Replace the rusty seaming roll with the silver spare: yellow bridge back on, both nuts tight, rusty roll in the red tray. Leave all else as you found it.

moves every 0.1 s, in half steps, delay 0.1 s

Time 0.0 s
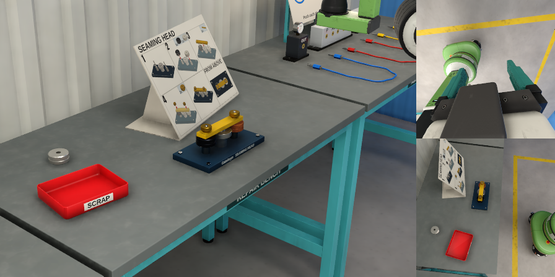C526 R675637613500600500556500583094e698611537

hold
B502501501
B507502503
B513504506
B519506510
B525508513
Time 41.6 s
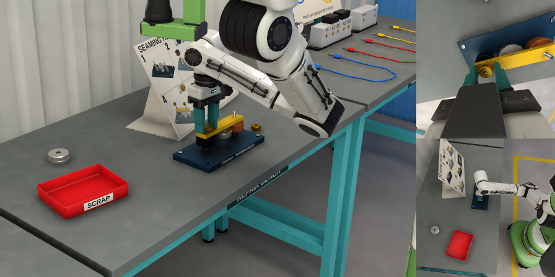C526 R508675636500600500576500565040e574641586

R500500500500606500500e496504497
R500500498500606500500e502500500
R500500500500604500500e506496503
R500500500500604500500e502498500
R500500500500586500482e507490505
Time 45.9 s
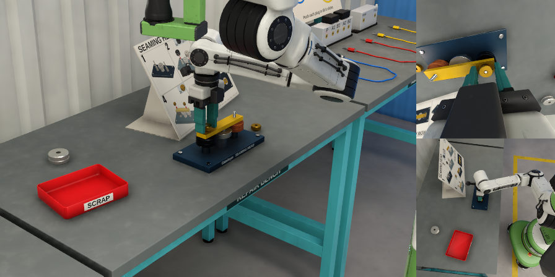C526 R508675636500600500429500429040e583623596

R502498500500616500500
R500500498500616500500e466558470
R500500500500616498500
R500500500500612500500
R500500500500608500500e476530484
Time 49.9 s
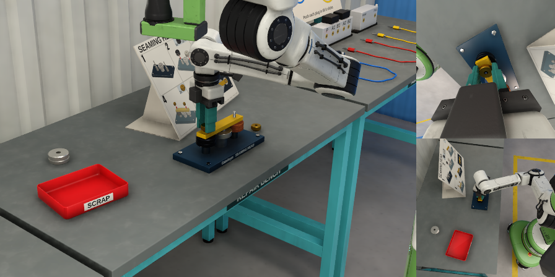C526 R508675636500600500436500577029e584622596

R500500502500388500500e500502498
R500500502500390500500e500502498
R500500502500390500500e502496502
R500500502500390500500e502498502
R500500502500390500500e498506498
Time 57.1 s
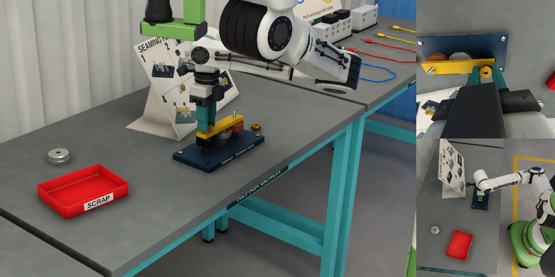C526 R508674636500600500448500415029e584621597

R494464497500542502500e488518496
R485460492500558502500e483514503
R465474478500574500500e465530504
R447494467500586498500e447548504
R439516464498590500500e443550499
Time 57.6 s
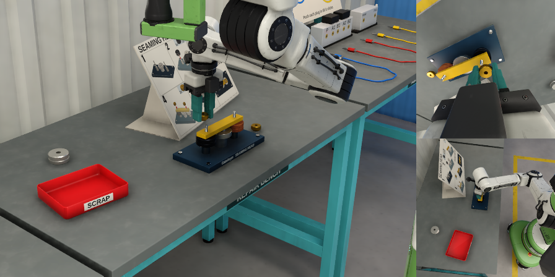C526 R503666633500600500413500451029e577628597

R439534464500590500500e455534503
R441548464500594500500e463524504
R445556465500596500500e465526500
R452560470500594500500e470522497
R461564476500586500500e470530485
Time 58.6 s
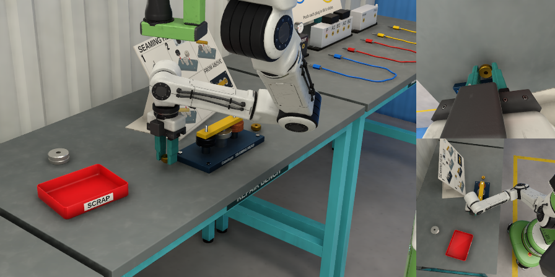C526 R482693620500600500422500562029e563642593

R500512500
R500506500
R500504500500500500515
hold
R500502500
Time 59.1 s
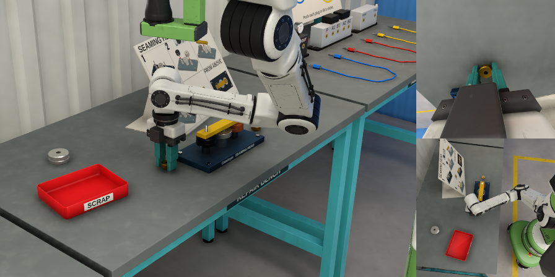C526 R482696620500600500422500563029e563643592

hold
hold
hold
hold
hold
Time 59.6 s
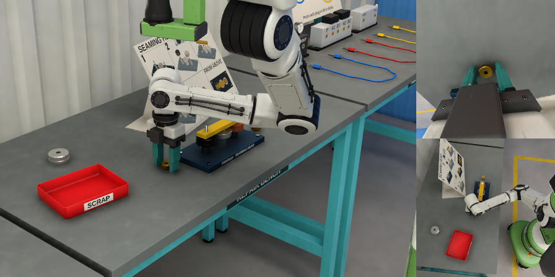C526 R482696620500600500422500562044e563643592

hold
R500486498500500500496
R502472498
R502448500
R504424503500500500510
R511402510500500500504e515448545
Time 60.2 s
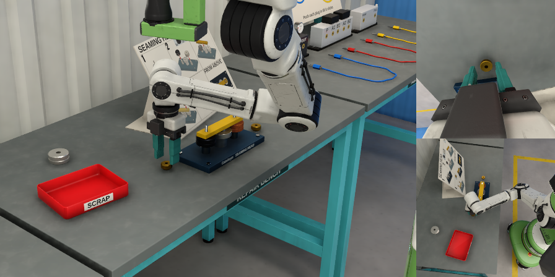C526 R482688620500600500422500563042e563641593

R521396518e525434549
R545412536
R567438551
R583466564
R590488569e551488476
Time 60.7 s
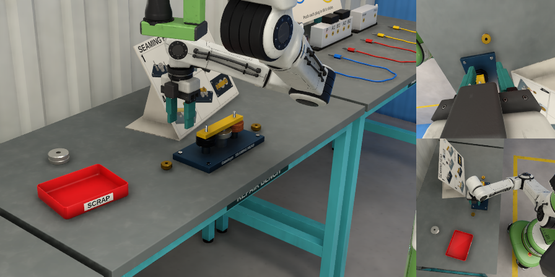C526 R493667629500600500422500563048e571628601

R588500567e543496473
R580504559
R567508551
R554516541
R536530528
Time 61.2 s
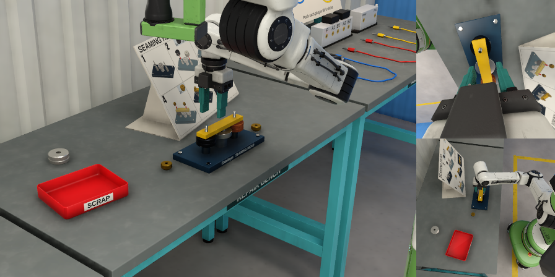C526 R514668645500600499422500563048e582624596

R523538518
R511540508
R504534503
R500524500
R500516500
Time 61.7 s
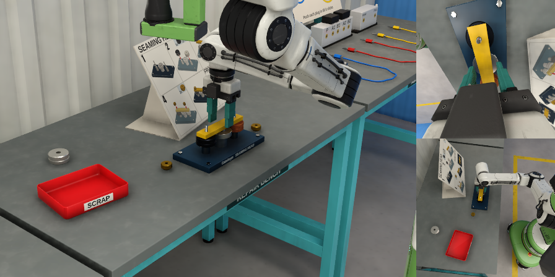C526 R518677648500600499422500563048e583626593

R500508500
R500504500500500500474
hold
R500502500
hold
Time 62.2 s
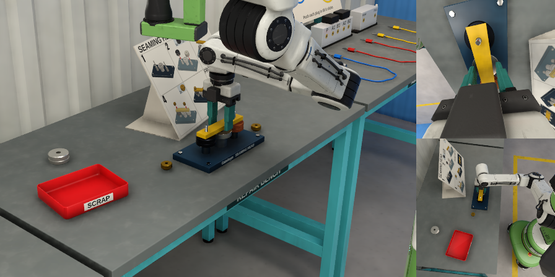C526 R518679648500600500422500563037e583627593

hold
hold
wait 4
R498498498
hold
hold
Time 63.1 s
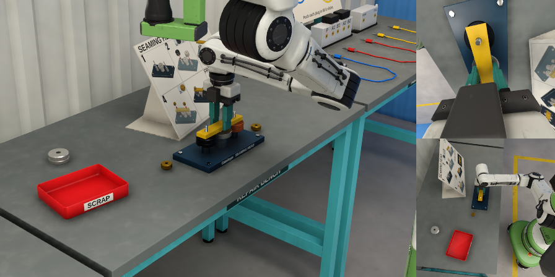C526 R518679648500600499422500563031e583627593

R500486500
R500474500
R500462500
R500458498
R505456495e506490503
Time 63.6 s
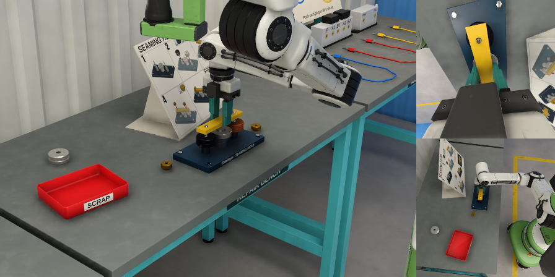C526 R518673648500600500422500563031e584624594

R512460490
R526470480
R540482468
R561494451
R572508441500500500500
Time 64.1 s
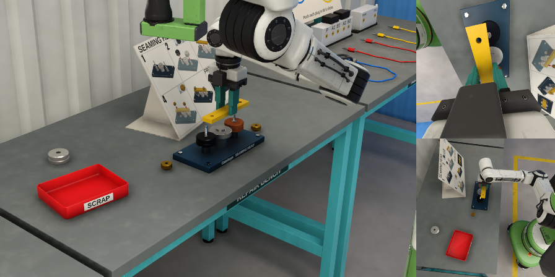C526 R525666642500600500422500563031e592624587

R568532444
R554558456
R533576471
R517582484
R507580495
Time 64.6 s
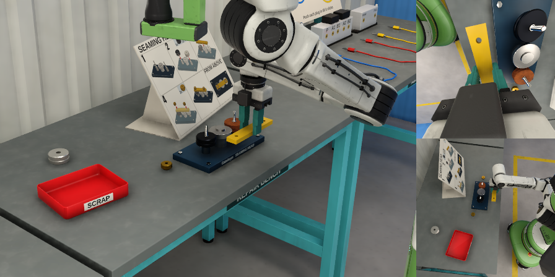C526 R538677632500600500422500563031e599628571

R502572498
R500556500
R500538500
R500522500
R500514500
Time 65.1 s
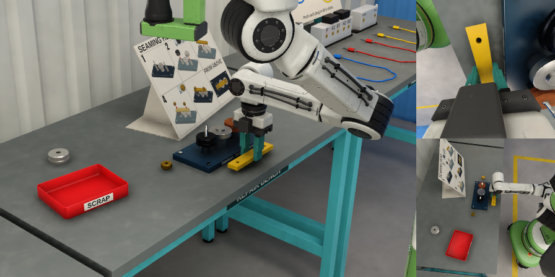C526 R539694631500600500422500563031e596633567

hold
R500502500500500500519
R500502500
hold
R500500500
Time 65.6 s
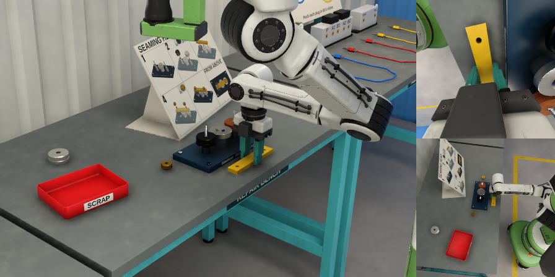C526 R539696631500600500422500563031e596634567

hold
hold
hold
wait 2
R500488500e498502498
R500470500500500500497
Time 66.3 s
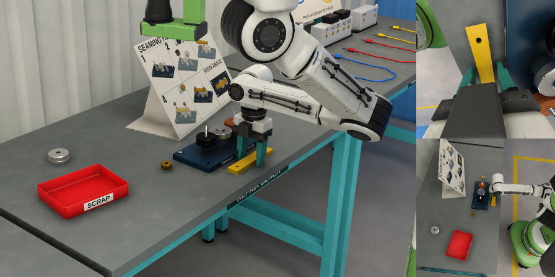C526 R539697631500600500422500563050e596634567

R500444500
R499420504500500500526
R496400514
R489394529
R479414557
